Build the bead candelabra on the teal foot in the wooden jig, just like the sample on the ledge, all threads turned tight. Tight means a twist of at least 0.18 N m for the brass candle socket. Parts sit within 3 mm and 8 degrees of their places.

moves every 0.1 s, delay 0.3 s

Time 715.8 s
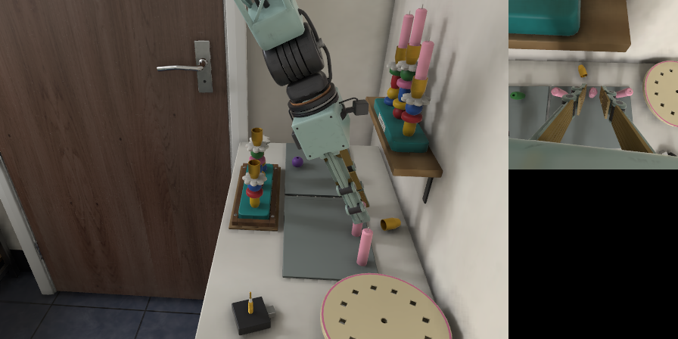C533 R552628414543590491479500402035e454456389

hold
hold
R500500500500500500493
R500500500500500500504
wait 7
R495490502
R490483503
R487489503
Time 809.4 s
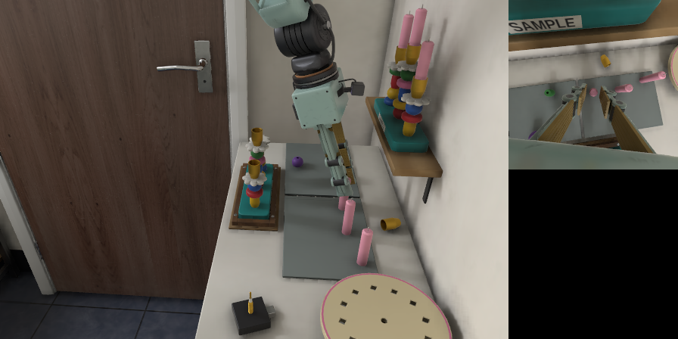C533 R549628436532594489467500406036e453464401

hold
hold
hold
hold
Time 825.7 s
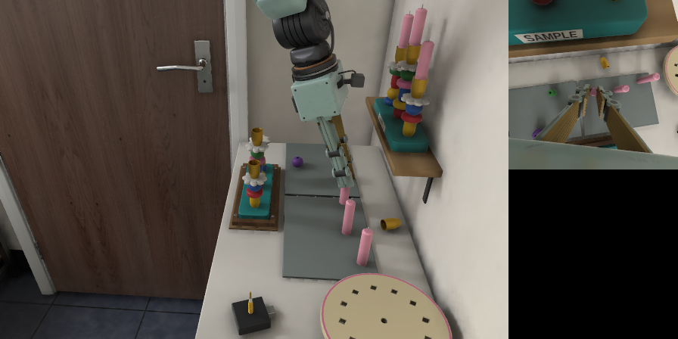C533 R549624436532594489467500406018e452462401

hold
hold
R500500500
R500501500500500501511
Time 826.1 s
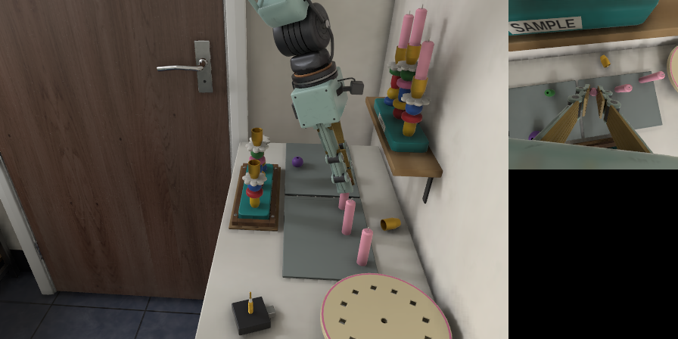C533 R549628436532594488467500406018e453464401

hold
hold
hold
hold
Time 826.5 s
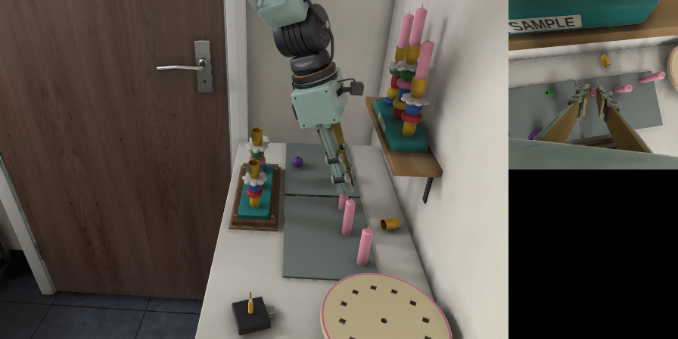C533 R549628436532594488467500406019e453464401

hold
hold
hold
R500483500
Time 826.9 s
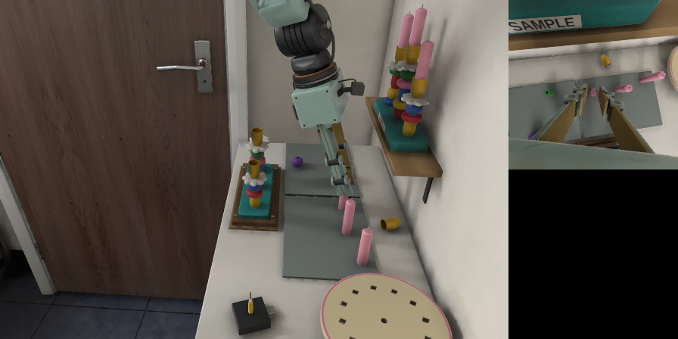C533 R549628436532594488467500406030e453464401

R500467500500500500506
R499466500
R500481501500500500500
R500494500
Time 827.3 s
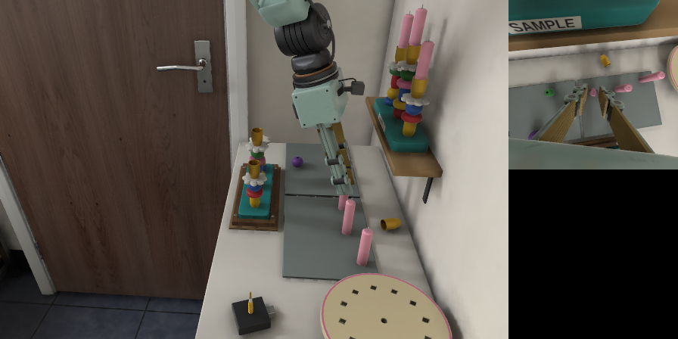C533 R549624436532594488467500406030e451460400

R500497500
hold
hold
hold
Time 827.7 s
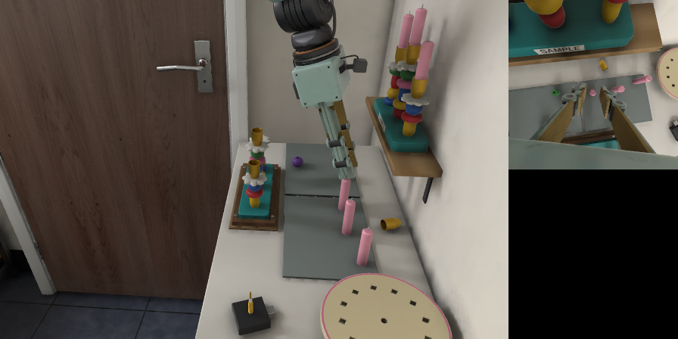C533 R549616436532594489467500406036e449456399

hold
R500515500
R500529500
R501533500
R500523499
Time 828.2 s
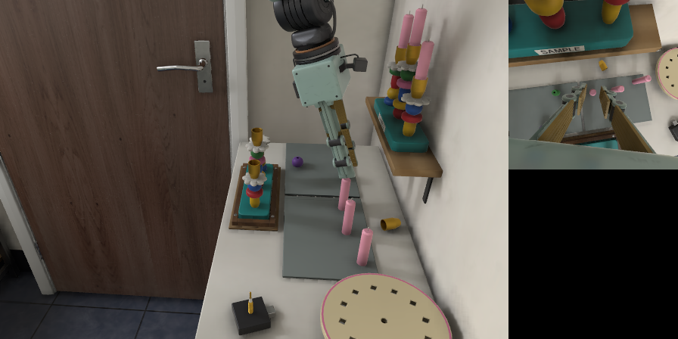C533 R549617436532594489467500406036e449458399

R500510500
hold
hold
R499500500500500500478
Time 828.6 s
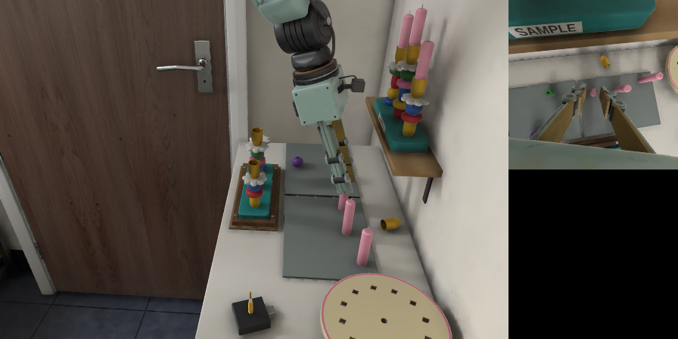C533 R549628436532594488467500406036e453464401

hold
R500500500
hold
hold
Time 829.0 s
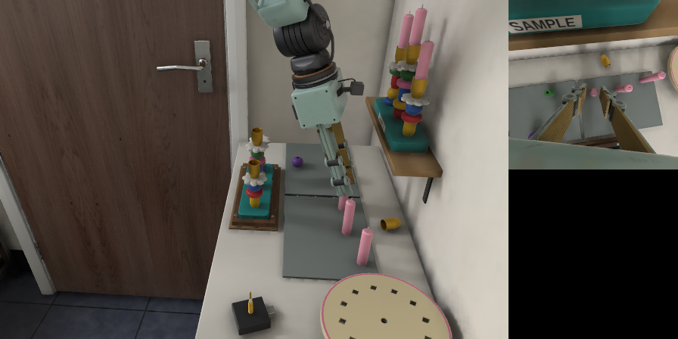C533 R549628436532594488467500406033e453464401

hold
hold
R500500500500500500493
R500500500500500500504
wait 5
R500491500
R500484500
R499490500
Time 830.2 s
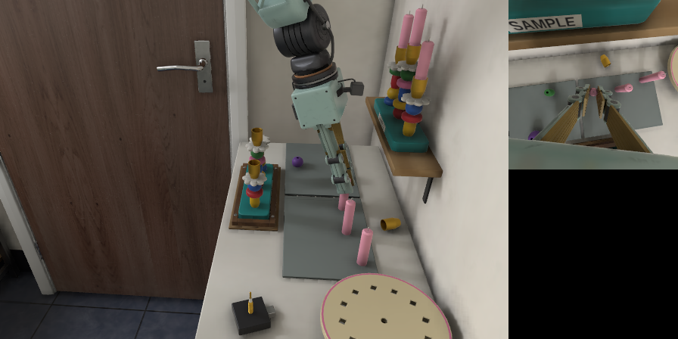C533 R549628436532594488467500406018e453464401

R500504500
R501511500
R501509500
R500506500
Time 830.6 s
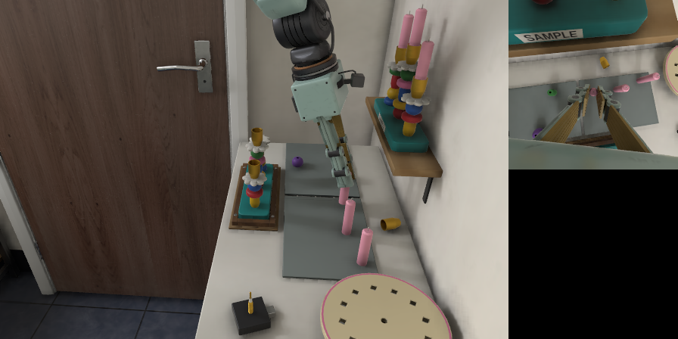C533 R549625436532594488467500406018e452462401

hold
hold
R500500500
R500501500500500500511
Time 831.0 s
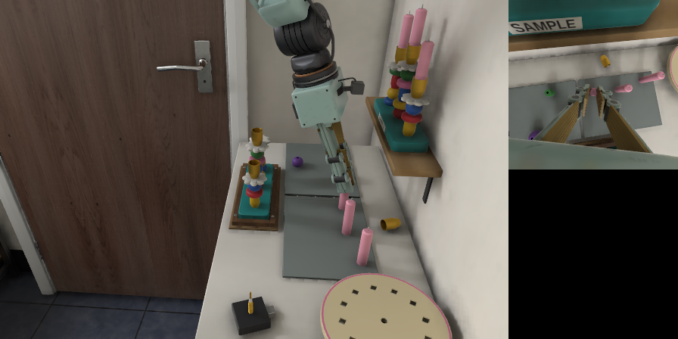C533 R549628436532594488467500406018e453464401

hold
hold
hold
hold
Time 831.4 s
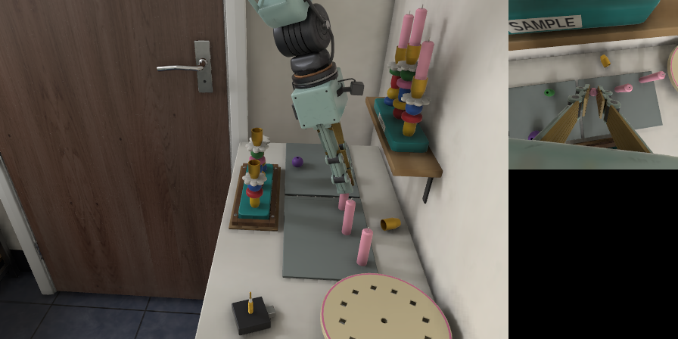C533 R549628436532594489467500406018e453464401

hold
hold
R500483500
R500467500500500500506
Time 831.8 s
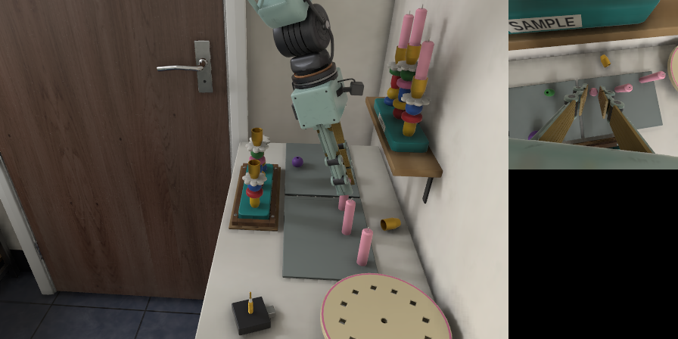C533 R549628436532594489467500406030e453464401

R499466500
R500480500
R501494500
R501497500
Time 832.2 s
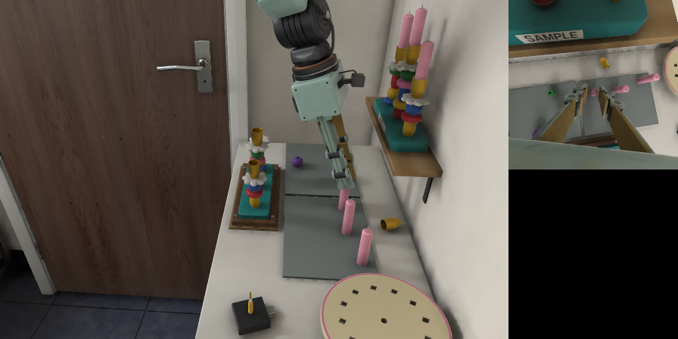C533 R549617436533594489467500406030e449457399

hold
R500500500
hold
hold
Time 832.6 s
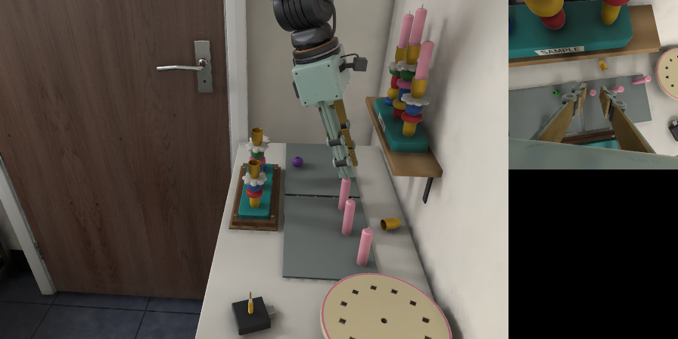C533 R549616436532594489467500406036e449456399

R500516500
R500530499
R501533499
R499522499
R500510501
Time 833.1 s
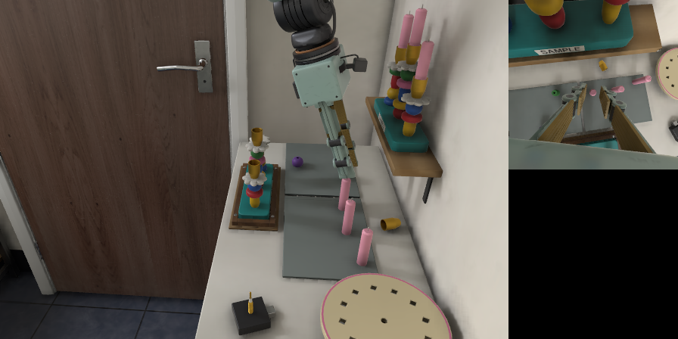C533 R549620436532594489467500406036e451460400

hold
hold
R499499499500500500478
hold
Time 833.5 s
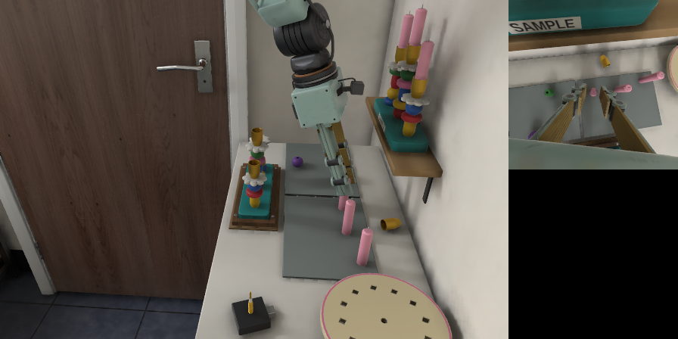C533 R549628436532594488467500406036e453464401

hold
hold
hold
hold
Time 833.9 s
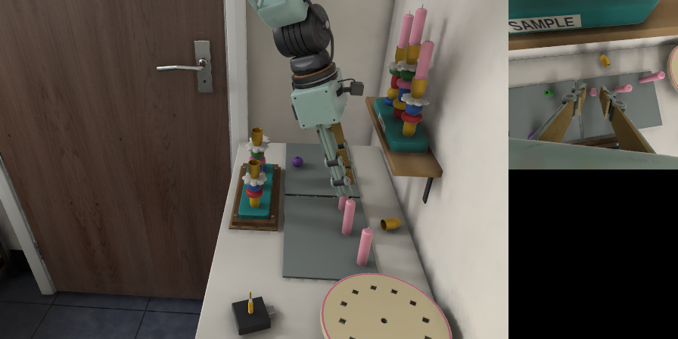C533 R549628436532594488467500406028e453464401

hold
R500501500500500500493
R500501500500500500504
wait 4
R500493500
R500487501
R500491501
R501502500
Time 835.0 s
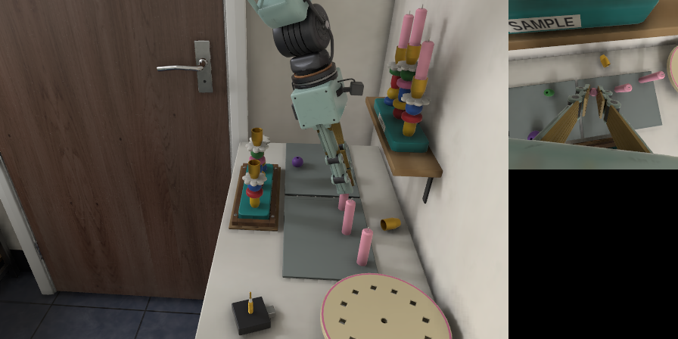C533 R549627436532594488467500406018e452463401

R501509500
R500508500
R500506501
hold
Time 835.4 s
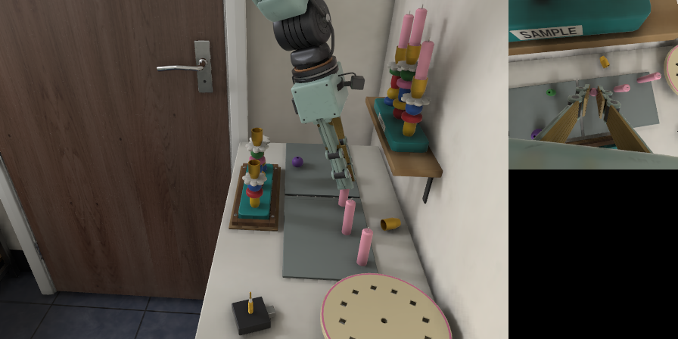C533 R549626436532594488467499406018e452463401

hold
hold
R500500499500500500511
hold
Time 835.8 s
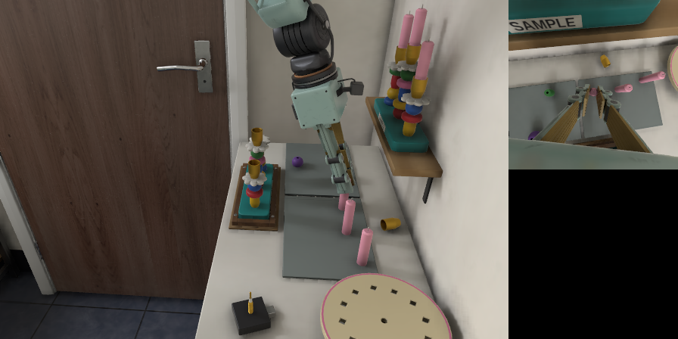C533 R549628436532594488467500406018e453464402

hold
hold
hold
hold
hold
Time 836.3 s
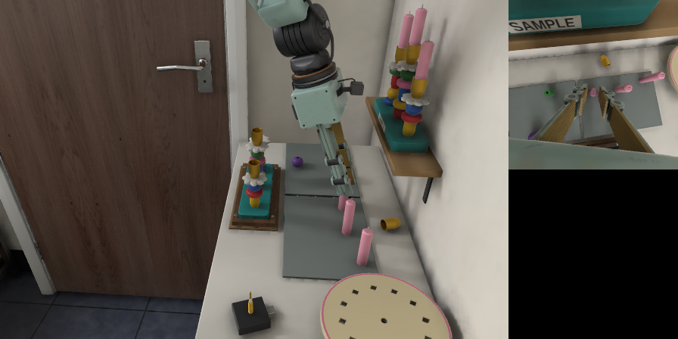C533 R549628436532594488467500406030e453464401

hold
hold
hold
hold
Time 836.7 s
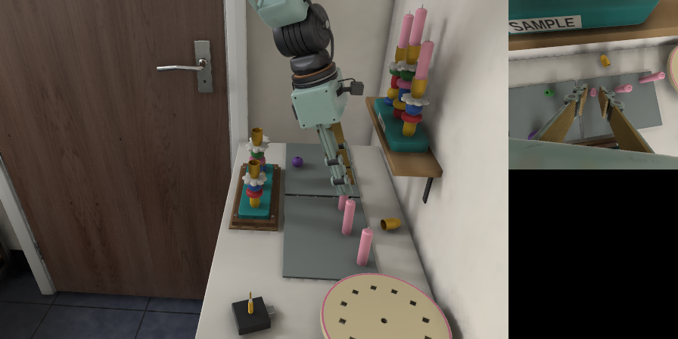C533 R549628436532594488467500406030e453464401

R500483500
R500468500500500500506
R499467500
R500481501
R501493500
hold
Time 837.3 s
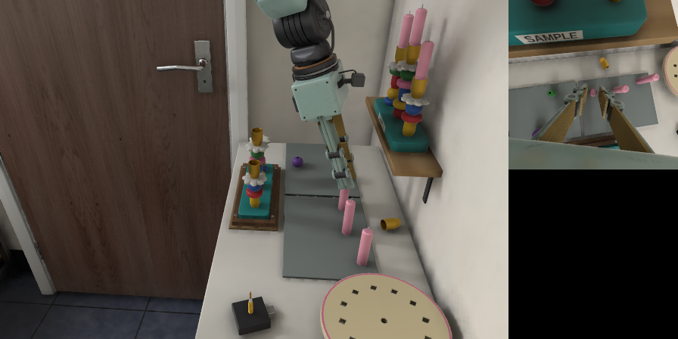C533 R549619436533594489467500406035e449457399

hold
hold
hold
hold
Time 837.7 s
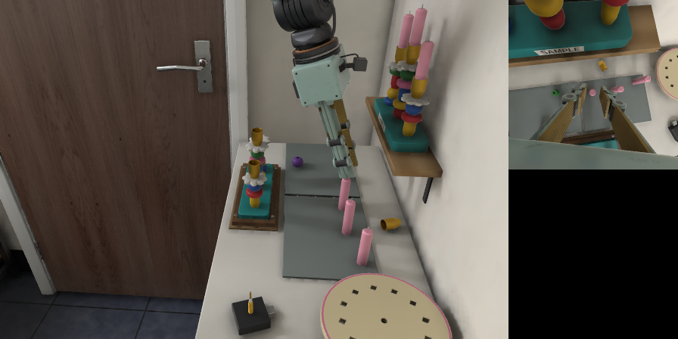C533 R549616436532594488467500406036e449456399

R500516501
R499530501
R500533500
R499522499
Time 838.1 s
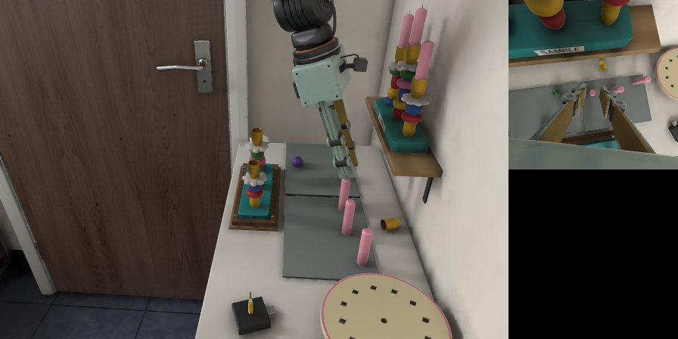C533 R549620436532594488467500406036e449458399

R500510500501500500500
hold
hold
R500499500500500500478
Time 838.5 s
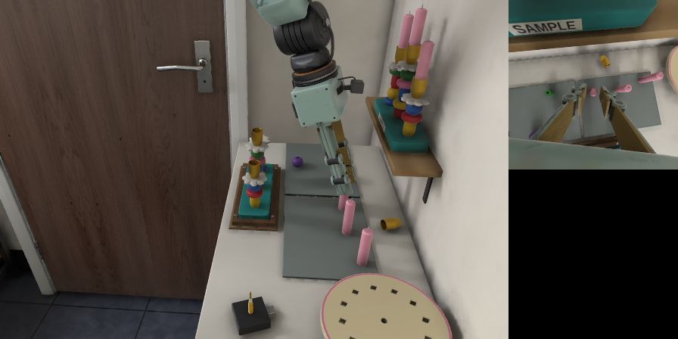C533 R549628436532594488467500406036e453464401

hold
hold
hold
hold
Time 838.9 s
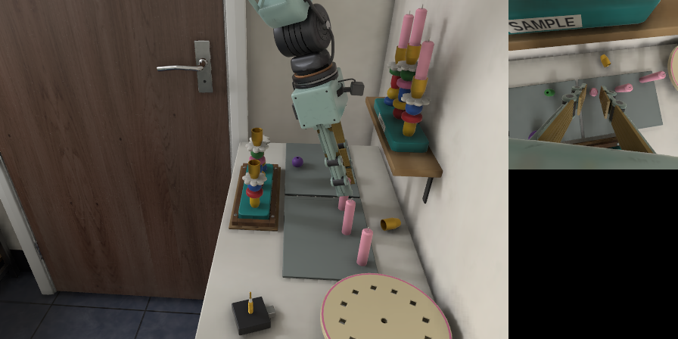C533 R549628436532594489467500406024e453464401

hold
R500500500500500500493
R500500500500500500504
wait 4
R500491500
R500484500
R499490500
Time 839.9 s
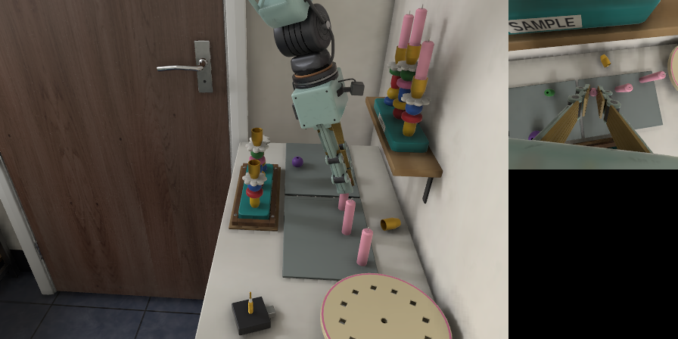C533 R549628436532594489467500406018e453464401

R500504500
R501512500
R500510500
R500506500
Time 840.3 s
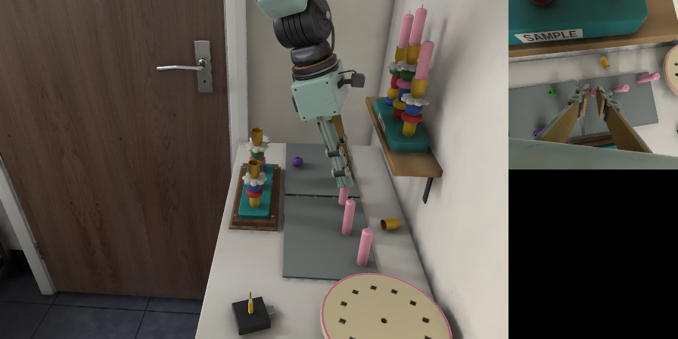C533 R549625436532594489467500406018e452462401

hold
hold
hold
R500501500500500500511
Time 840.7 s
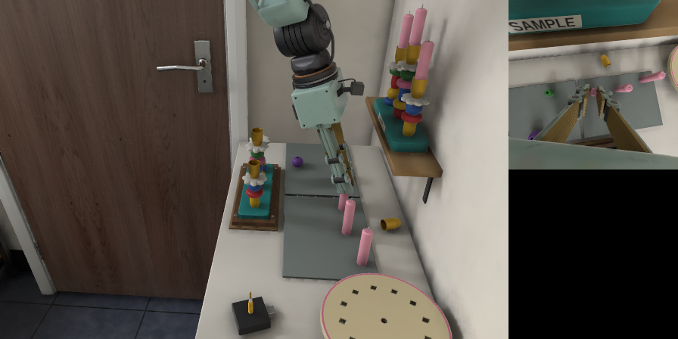C533 R549628436532594489467500406018e453464401

hold
R500500500
hold
hold
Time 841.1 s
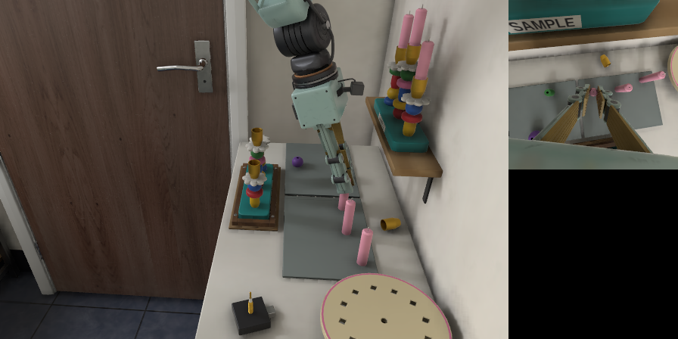C533 R549628436532594489467500406029e453464401

hold
hold
hold
R500483500
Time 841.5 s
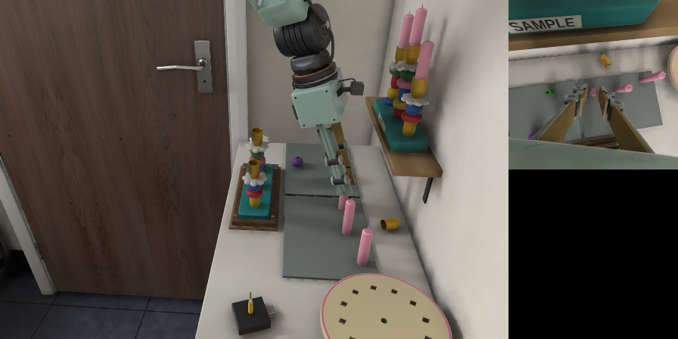C533 R549628436532594489467500406030e453464401

R500468500500500500506
R499467500
R500481500
R500493500
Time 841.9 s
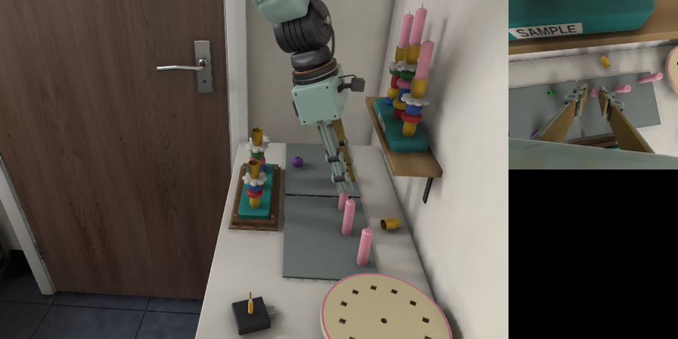C533 R549619436533594489467500406032e450459400

hold
hold
hold
hold
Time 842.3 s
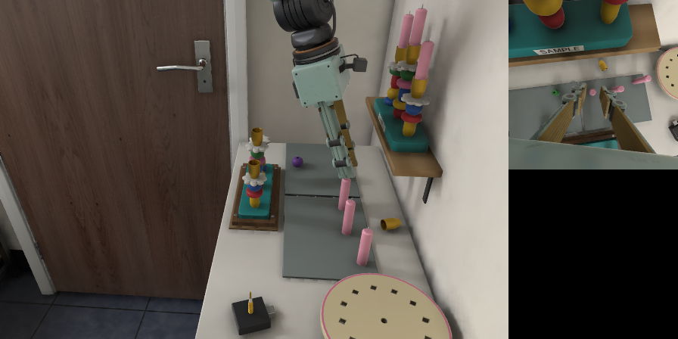C533 R549616436532594489467500406036e449456399

hold
R500515500
R500530500
R501533500
R500522499
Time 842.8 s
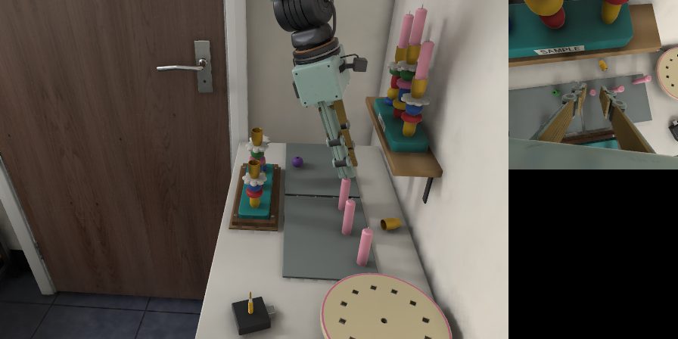C533 R549616436532594489467500406036e449458399

R500509500
hold
R499501500
R499500500500500500478
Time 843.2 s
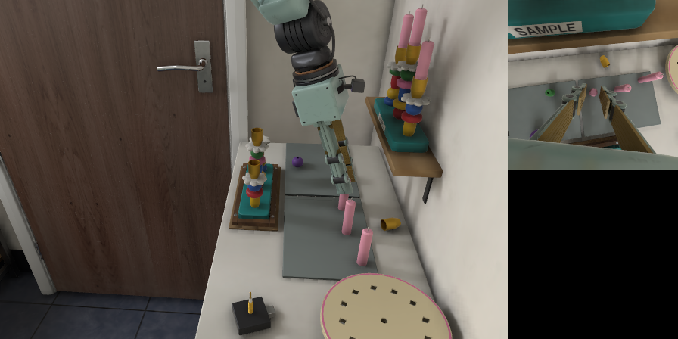C533 R549627436532594488467500406036e453464401

hold
hold
hold
hold
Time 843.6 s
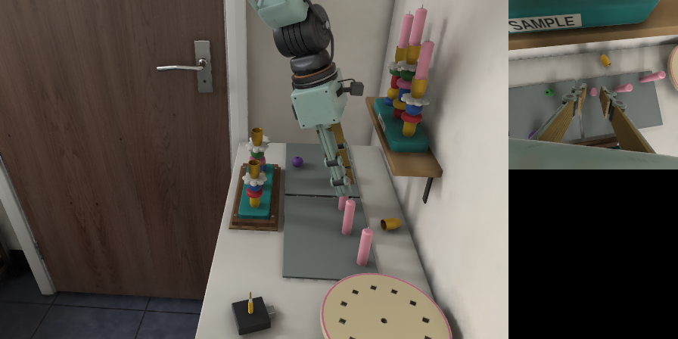C533 R549628436532594488467500406031e453464401

hold
R500500500500500500493
R500500500500500500504
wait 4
R500491500
R500484500
R500490500
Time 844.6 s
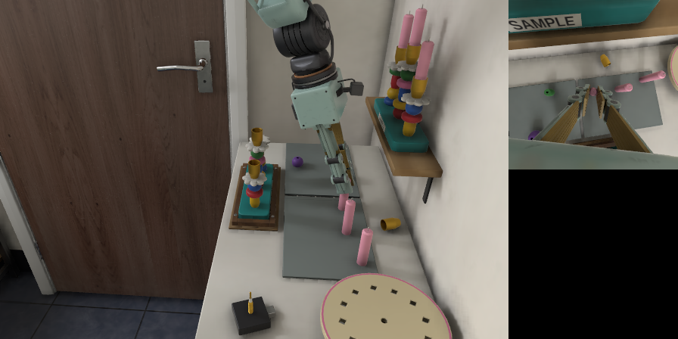C533 R549628436532594488467500406018e453464401

R501504500
R501512500
R500510500
hold
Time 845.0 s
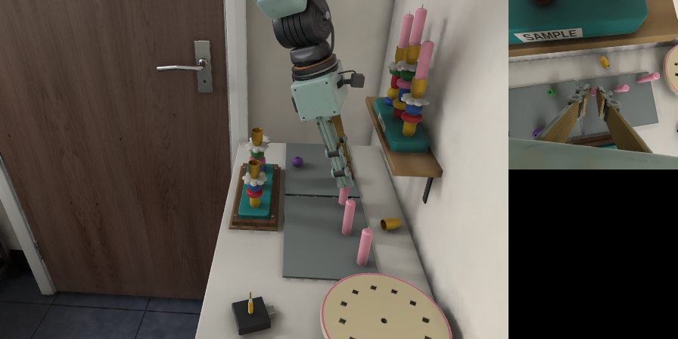C533 R549625436532594488467500406018e452462401

R500502500
hold
hold
R500501500500500500511
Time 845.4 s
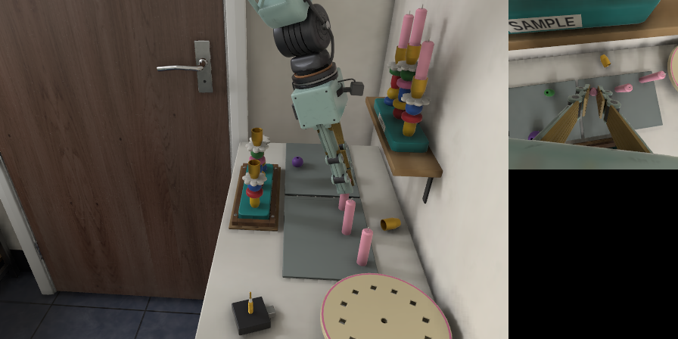C533 R549628436532594488467500406018e453464401

hold
R500500500
hold
hold
hold
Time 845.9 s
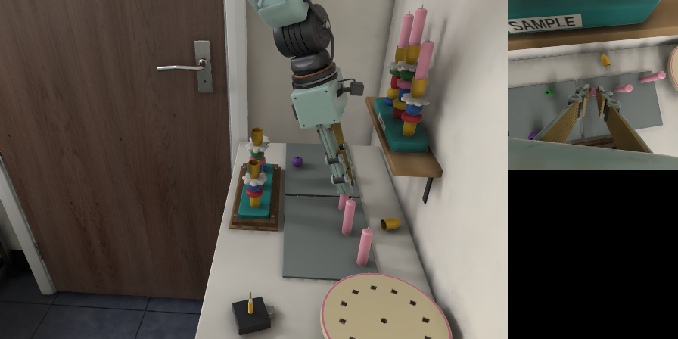C533 R549628436532594489467500406029e453464401

hold
hold
R500483500
R500468500500500500506
R499467500
